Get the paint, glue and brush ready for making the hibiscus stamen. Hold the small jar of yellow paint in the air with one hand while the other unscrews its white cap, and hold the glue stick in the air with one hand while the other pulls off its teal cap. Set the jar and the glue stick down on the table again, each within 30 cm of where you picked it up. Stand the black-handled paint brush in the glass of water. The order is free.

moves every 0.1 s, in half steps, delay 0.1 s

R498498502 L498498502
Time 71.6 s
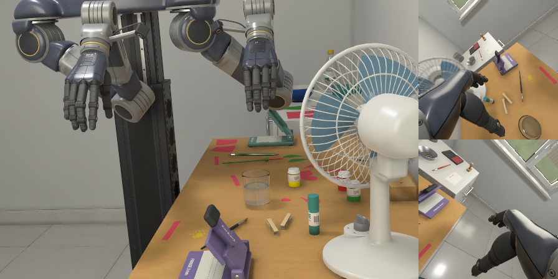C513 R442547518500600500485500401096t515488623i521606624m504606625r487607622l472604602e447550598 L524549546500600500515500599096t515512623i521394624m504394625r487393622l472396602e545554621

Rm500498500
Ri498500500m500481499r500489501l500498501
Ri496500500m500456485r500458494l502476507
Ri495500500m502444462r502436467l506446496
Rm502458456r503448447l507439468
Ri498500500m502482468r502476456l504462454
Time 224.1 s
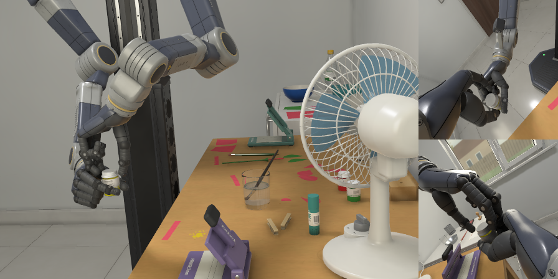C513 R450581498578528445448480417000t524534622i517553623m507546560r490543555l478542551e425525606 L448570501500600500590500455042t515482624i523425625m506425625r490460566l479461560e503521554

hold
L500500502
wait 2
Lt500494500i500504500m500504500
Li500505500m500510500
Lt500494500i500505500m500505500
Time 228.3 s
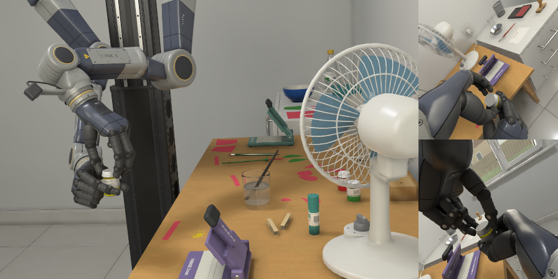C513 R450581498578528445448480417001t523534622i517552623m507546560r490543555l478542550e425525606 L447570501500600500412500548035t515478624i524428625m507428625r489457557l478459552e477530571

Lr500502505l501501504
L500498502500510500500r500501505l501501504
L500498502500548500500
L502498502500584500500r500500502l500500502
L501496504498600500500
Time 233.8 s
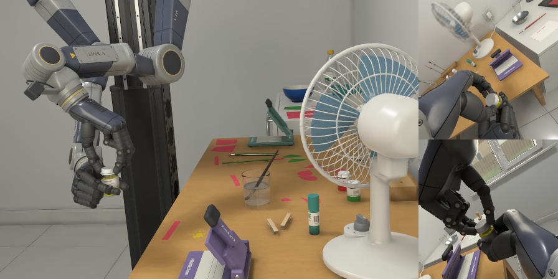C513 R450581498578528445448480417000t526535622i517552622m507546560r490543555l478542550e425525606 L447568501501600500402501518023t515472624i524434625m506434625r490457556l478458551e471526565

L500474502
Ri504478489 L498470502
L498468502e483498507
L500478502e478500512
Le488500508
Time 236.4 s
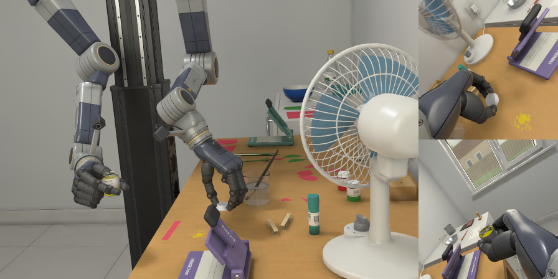C513 R451581498578528445448480417000t524534622i517553623m507546560r490543555l478542550e425525606 L503601522500600501415500553023t515472624i524434625m506434625r490457556l478458551e494534613

L509556508t501479494
L502542502
L500528502
L500514502
Lt501481494i499508498m500510496
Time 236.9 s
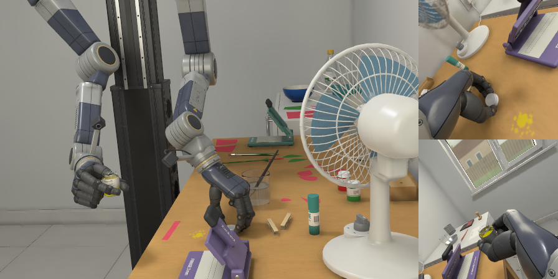C513 R451581498578528445448480417000t524534622i517553623m507546560r490543555l478542550e425525606 L505614523500600500415500553023t514472624i524434625m506434625r490457556l478458551e493535611

Lt502482495
Lt502483495i499507498m500509496
Lt501488497i499505499m500507498
Lt500496499i500502499m500502499
Lt500501500i500499500m500499500
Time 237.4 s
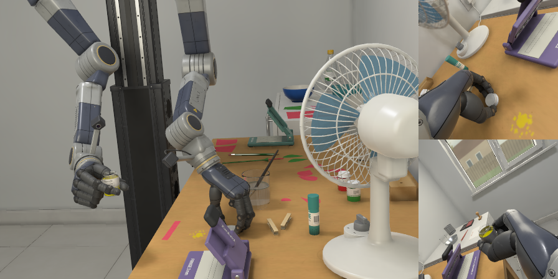C513 R450581498578528445448480417000t524534622i517553623m507546560r490543555l478542550e425525606 L505614523500600500415500553023t514472624i524433625m507434625r490457556l478458551e493535611

Lt500502500i500498500m500498500
Lt500503500i500497500m500497500
Lt500505500i500496500m500496500
Lt501511500i500491500m500490500r500501502l501502502
Lt501513500i500493500m500490500r500503504l500501503
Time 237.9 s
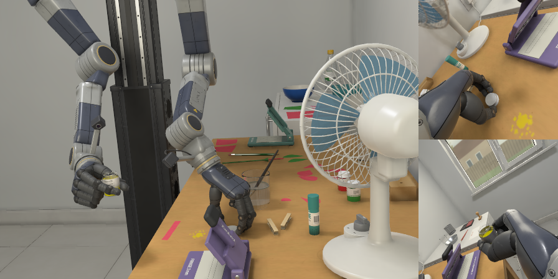C513 R451581498578528445448480417000t524534622i517553623m507546560r490543555l478542550e425525606 L506614523500600500415500553030t514475624i524429625m507430625r490457556l478458551e493535611

Lt501512500i500497500m500491500r500501505l500501504
Lt501508500i499499500m500494500r500501503l500501503
L497496504t501503500r500500502l501503504
L496476501t500497500m499499500r500500502l501502503
L492450499t500495500m500503500r500500502l501501503
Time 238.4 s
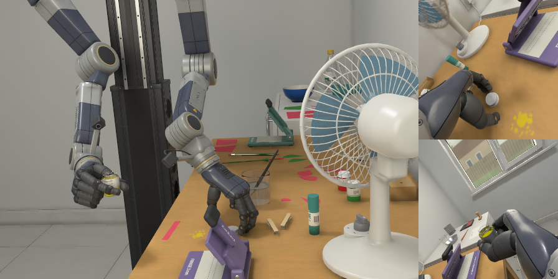C513 R451581498578528445448480417000t524534622i517553623m507546560r490543555l478542550e425525606 L505613523500600500415500553052t515488624i523423625m507419625r490459562l479461557e493535611

L490426498m500504500r500500502
L489412496r500500502
R503498505 L487404496500502500500m500502500r500500502l500499501
R511498506500496500500 L487404496
R521498510500492500500 L487404496r500501501
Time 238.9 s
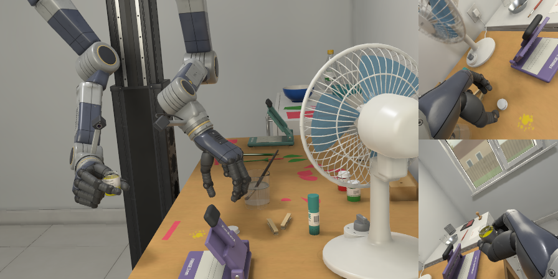C513 R451581498579528445449480417000t524534622i517553623m507546560r490543555l478542550e425525606 L503591522500600500416500554045t515483624i523423625m506423625r490459565l479461559e494534615

R525500510500490500500 L485404495
R534500514500488500500 L471410489500498500500
R538498515500488500500 L454422482
R540498515500486500500 L435444475500498500500
R536498514500486500500 L420468468500496500500
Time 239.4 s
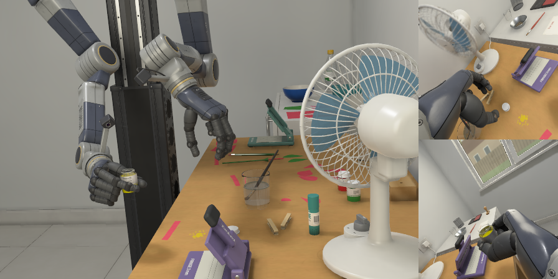C513 R461581501584528454458480412000t524534622i517553623m507546560r490543555l478542550e425525606 L494568519500600499415500553045t515483624i523423625m506424625r490460566l479461560e493535609

R530498513500488500500 L415482465
R528498513500490500500 L419484466500496500500
R523498510498492498500 L428486472502496500500
R519498509498494500500 L439488476500496500500
R515498509500494500500 L452492482
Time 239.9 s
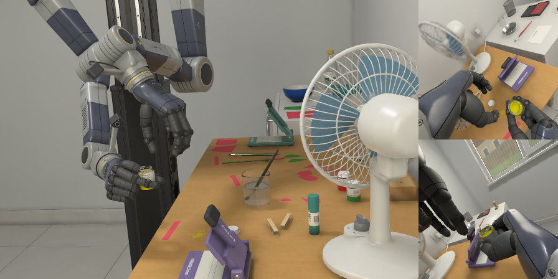C513 R469581504588528462466480408000t524534622i517553623m507546560r490543555l478542550e424525606 L473563510500600500413500550045t515483624i523423625m506424625r490460566l479461560e488536590

R511498506 L464494488
R503498505500498500500i505477488 L479496494
hold
hold
R500500502
hold
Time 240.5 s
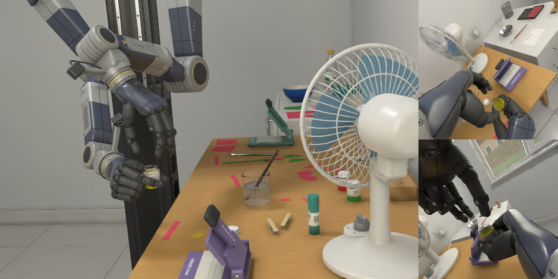C513 R471581505589528464469480407000t524534622i517552623m507546560r490543555l478542550e424525606 L467562507500600500413501549045t515483624i523423625m506424625r490460566l479461560e485534584

hold
L500516502500492500500
L500532502500488500500
L498538502500490500500
L497536504
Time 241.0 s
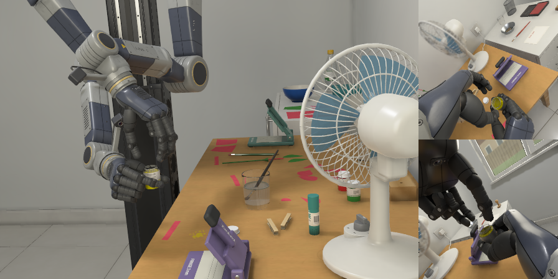C513 R471581505589528464469480407000t524534622i517552623m507546560r490543555l478542550e424525605 L467566507500600500411500545045t515483624i523423625m506424625r490460566l479461560e485534584

L499532504500498500500
L499524504
L500514502
L500504502
hold
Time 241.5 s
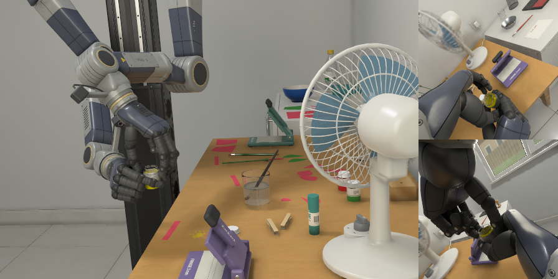C513 R471581505589528464469480407000t524534622i517552623m507546560r490543555l478542550e424525605 L467574508500600500410500543045t515483624i523423625m506424625r490460566l479461560e485535584

hold
Lt500492500i501507500m500508500
Lt500489500i501511500m500511500
Lt500489500i500511500m500511500
Lt500497500i499501500m500501500
Lt502480494i498507497m500508496r500499498l500500498
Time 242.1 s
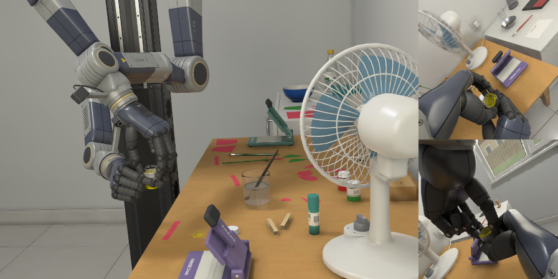C513 R471581505589528464469480407000t524534622i517552623m507546560r490543555l478542550e424525605 L467574508500600500410500543029t515475624i524432625m506432625r490460566l479461560e485535585

Lt504464485i498516494m499516492r500500497
Lt505457479i498521492m499521490l501500497
Lt505459480r500500497
Lt506458479i497523492m499523490r500500497l501499498
Ll500500498
Lr500500497l500500498
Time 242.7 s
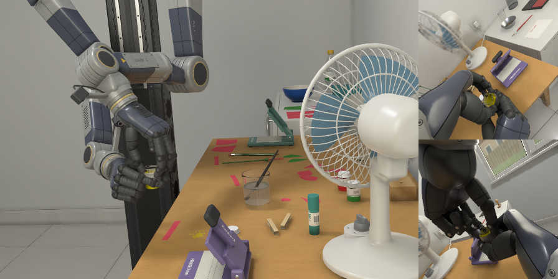C513 R471581505589528464469480407000t524534622i517552623m507546560r490543555l478542550e424525605 L467574508500600500410500543024t515472624i525433624m506433624r490460562l479460556e485535585

Lt506460480i496520493m500521491l500500498
Lt505462483i496518494m501519492r500499497l500499498
Rt497515495i502488495 Lt505465485i497516495m501518493l500499498
Rt501500500i500499500m500500501 Lt504467486m500517493l500499498
Rt500499500i500501500 Lt504469487i497515495m499516493r499499499
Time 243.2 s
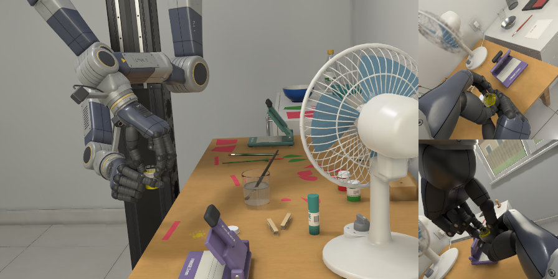C513 R471581505589528464469480407002t524533622i517553623m507546560r490543555l478542550e424525605 L467574508500600500410500543024t515472624i524433625m507433625r491459558l479459553e485535585

Rt500498500i500502500 Lt503471489r499499499l500499499
Rt500498500i500502500 Li497514496m500515494l500499499
Rt497492501i499510501m500498503r500499502l500499501 Lr500499499
Rt493483501i499519501m500499505r500496504l501498505 Li498515495
Rt492486501i499518501m499498507r500499505l500499504
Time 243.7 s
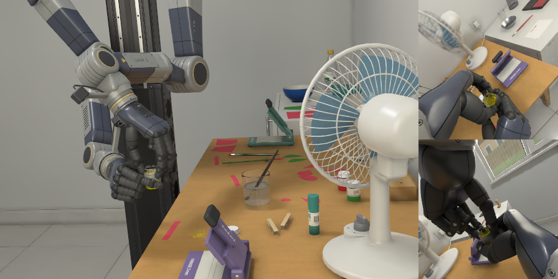C513 R471581505589528464469480407012t523526623i516561624m507545562r490542556l478541551e424525605 L467574508500600500410500543025t516472624i523433625m507433625r490458556l478458551e485535585

Rt494493501m499499512r500499503l501498504
Rm499499509r500501505l500499504 Lt502470488i498516495m499516493r500499500
Rt498501500i500502500m500499511l501499504
Rm500501510l500500503 Lt503468487i498518494m499518492
Rm500502510r500500502 Lt503467486i498519494
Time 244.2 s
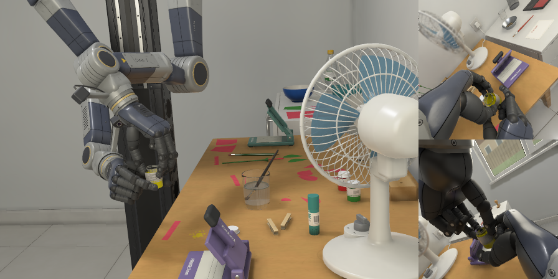C513 R470581505589528464468480407028t516516624i515577625m506542573r490541564l479539558e424525606 L467574507501600500409501542025t516472624i523432625m506432625r490457556l478458551e485535585

R506496503l500500501 Lt503466486m500519492
R506496503 Lt502467486
R506496503m500501505r500499501
R504496503 Lt501469487i497518494m499518492
R503498505m500500503
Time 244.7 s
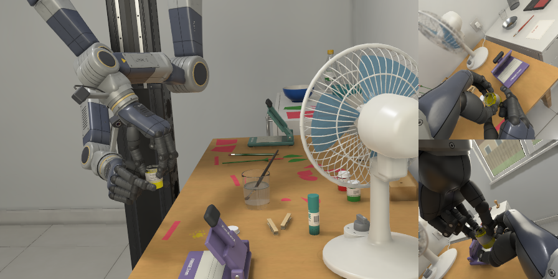C513 R469581505589528464468480407030t515517624i515577625m506544581r490541566l478539559e424526606 L467574507501600500409501542024t517472624i524432625m507432625r490457556l478458551e485535585

R501500506 Lt501470488i497517495m499517493
R499502506m500499499
R497504506
R495506505m499499497
R493508505m499499497
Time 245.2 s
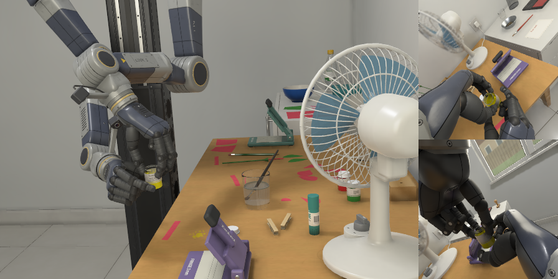C513 R469582506589528464469480407029t515517624i515577625m506544581r490540566l478539559e423526606 L467574508500600500410500543024t516472624i524433625m506433625r490457556l478458551e485535585

R489512506m500499496 Lt501471489i498516495
R480512509 Lm500516493
R469512513m501500498 Lt501472489
R459508515504494503500m500500498
R453502516509486508500m500501497
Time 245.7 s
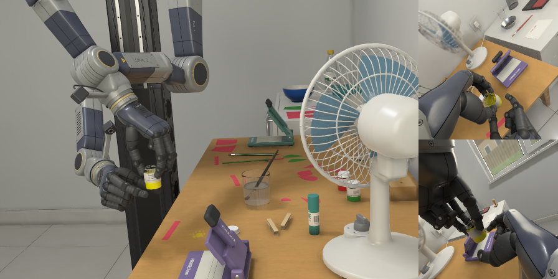C513 R463586508589528465469480407029t515517624i515577625m506543577r490540566l478539559e421527606 L467574507500600500410500543024t515472624i524433625m506433625r490457556l478458551e485535585

R454494510512480512500
R463484504514478513500m500500499
R471482501516478513500
R475482502514478513500
R477486502512480512500
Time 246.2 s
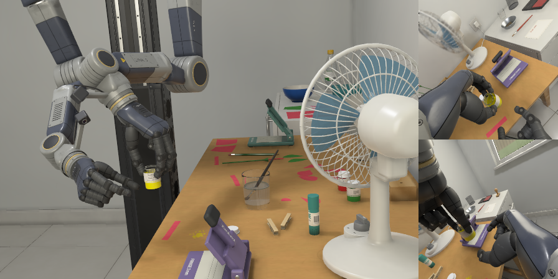C513 R453584510590542487490490401029t515517624i515577625m506543574r490540566l478539559e407533612 L467574508500600500410500543024t515472624i524433625m506433625r490457556l478458551e485535585

R481488503512484510500
R485490504511486508500
R488492502507488507500
R492492501503492505500
hold
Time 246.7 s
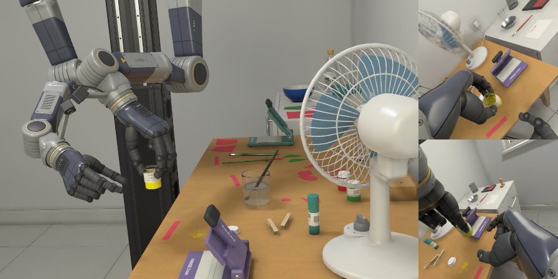C513 R449581511587550503504499400029t515517624i515577625m506543574r490540566l478539559e404534609 L467574508500600500410500543024t515472624i524433625m506433625r490457556l478458551e485535585

hold
hold
L507502521
L513504543
L520508562
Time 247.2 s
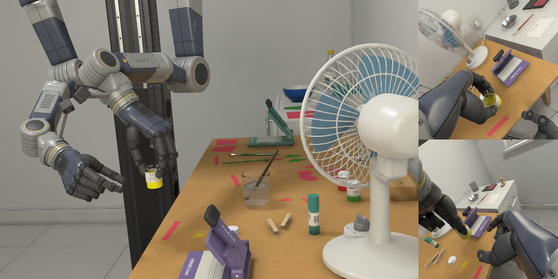C513 R449581511587550504505500400029t515517624i515577625m506543574r490540566l478539559e404534609 L468574510500600500410500543024t515472624i524433625m506433625r490457556l478458551e486535586

L524510575
L527512580
L527512580
L527512580
L527512582
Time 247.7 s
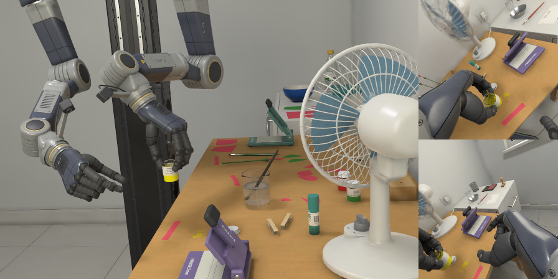C513 R449581511587550504505499400029t515517624i515577625m506543574r490540566l478539559e404534609 L475577530500600500410500543024t515472624i524433625m506433625r490457556l478458551e494536604

L527512582
L527512580
L525512579
L525512579e545466560
L527512580
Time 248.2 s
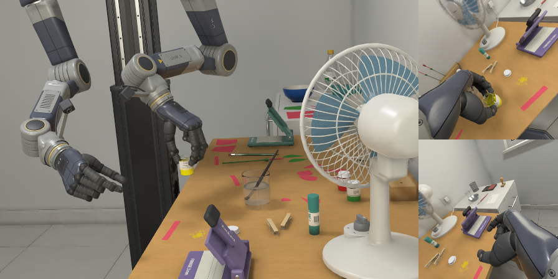C513 R449581511587550504505499400029t515517624i515577625m506543574r490540566l478539559e404534609 L482581552500600500410500543024t515472624i524433625m506433625r490457556l478458551e505530624

L527512580
L525514581
L525520579
L525534571
L520550560
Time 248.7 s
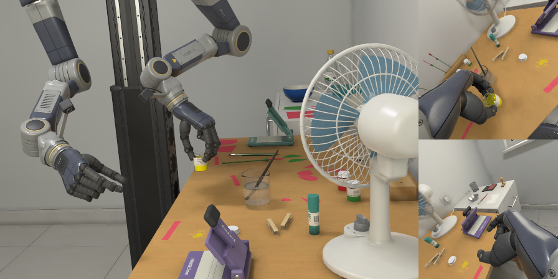C513 R449581511587550504505499400029t515517624i515577625m506543574r490540566l478539559e405534608 L490586573500600500410500543024t515472624i524433625m506433625r490457556l478458551e517517639

R498500502 L513564541e511492504
L506570523e502508488
L501566508
L499556504
L500542502
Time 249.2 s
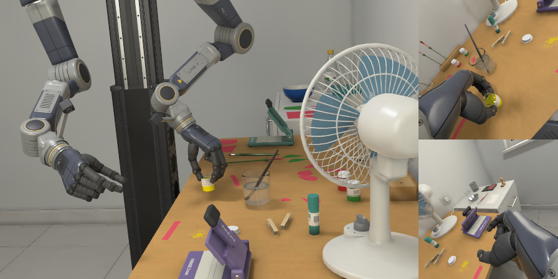C513 R449581511587550504505499400029t515517624i515577625m506543574r490540566l478539559e404533608 L493603581500600500410500543024t515472624i524433625m506433625r490457556l478458551e519515640

L500528502
L500514502
hold
Lt502470488i498516494
Lt502469487i497517494m500517493
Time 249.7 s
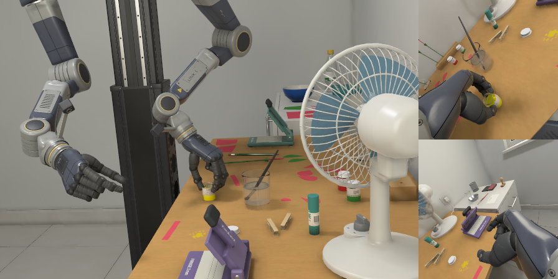C513 R449581511587550504505499400029t515517624i515577625m506543574r490540566l478539559e404533608 L493608581500600500410500543024t515472624i524433625m506433625r490457556l478458551e517518639

L500500502
hold
L500500502
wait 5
Lt503469488i498516495m499516493
Lt501485496i499508498m500508497
Lt500501500i500499500m501500500
Lt500502500i500498500m500498500
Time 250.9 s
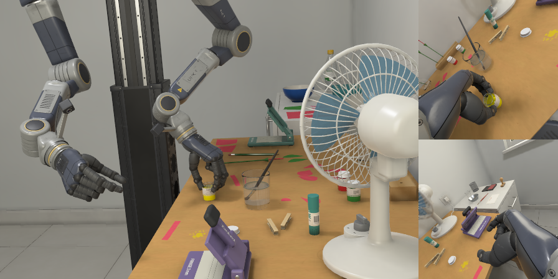C513 R449581511587550504505499400029t515517624i515577625m506543574r490540566l478539559e404534608 L493608581500600500410500543025t514473624i524433625m506433625r490457556l478458551e517517639

Lt500502500i500497500m500497500
Lt500503500i500497500m500497500
Lt500507500i500494500m500494500r500501502l500501502
Lt500506500m500496500r500503504l500501503
Lt500503500i500498500r500502506l501502506
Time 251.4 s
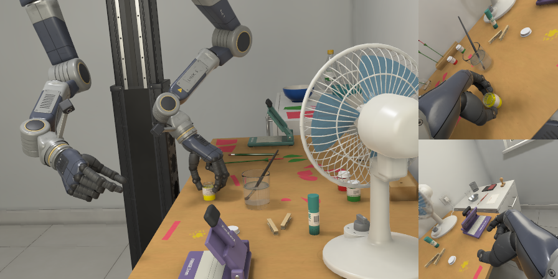C513 R449581511587550504505499400029t515517624i515577625m506543574r490540566l478539559e404534608 L493608581500600500410500543034t514478624i524428625m507428625r490457556l478458551e517518639

Ll500501504
Lr500500503l500500503
L498484500r500500502l500500502
L498462498r500500502
L499438492r500500502
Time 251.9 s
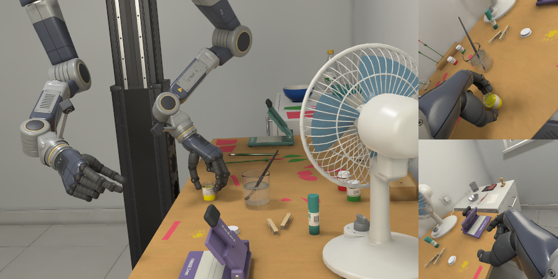C513 R449581511587550504505499400029t515517624i515577625m506543574r490540566l478539559e404534608 L493607581500600500410500543040t514481624i524426625m506426625r490459563l478460557e517517639

L501420480r500500502l500500501
L510428453
L517454422r500500501
L521474402l501501501e478538464
L523480398e471544455
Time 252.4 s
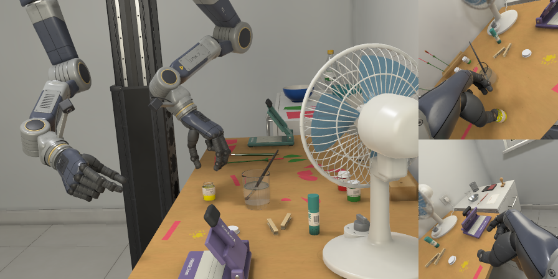C513 R449581511587550504505499400029t515517624i515577625m506543574r490540566l478539559e404534608 L495591570500600500410500543040t514481624i524426625m506426625r490460565l478460559e517516640

L523480398e464544451
L523480398e456544446
L531482402e455540444
L542486408
L557490416
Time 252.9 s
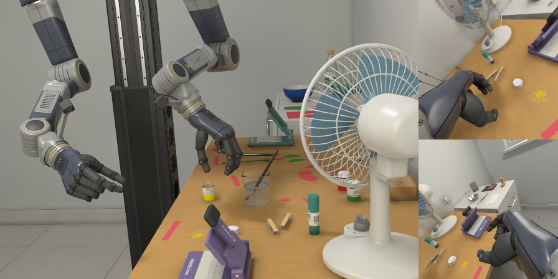C513 R449581511587550504505499400029t515517624i515577625m506543574r490540566l478539559e404534609 L502586542500600500410500543040t514481624i524426625m506426625r490460566l479461560e507528626

L573494429
L586498446
L596502459
L599504468
L598506472
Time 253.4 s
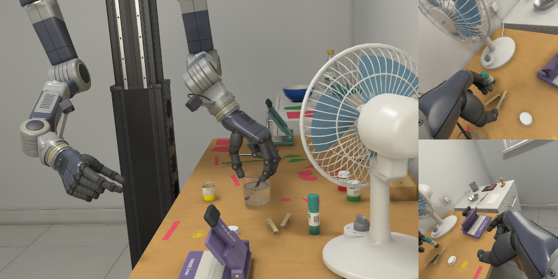C513 R449581511587550504505499400029t515517624i515577625m506543574r490540566l478539559e404534609 L522585523499600501410499543040t514481624i524426625m506426625r490460566l479461560e495534614

L591506475
L581504479
L563502484
L549502488
L531502495
